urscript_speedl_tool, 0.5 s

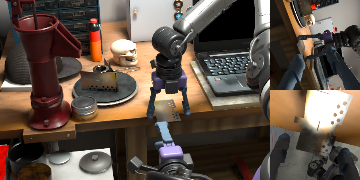R 73 680 1028, 0 100 0, 99 0 12, 88. L 45 620 832, -13 0 99, 0 -100 0, 40. Camera 701, -1 51 86, 100 3 0

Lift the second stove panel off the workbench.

speedl(in_tool([-0.003, 0.000, 0.051, 0.00, 0.00, 0.00]), a=5) # right
rq_move(31) # right
speedl(in_tool([0.000, 0.000, 0.000, 0.00, 0.00, 0.00]), a=5) # left
rq_move(153) # left
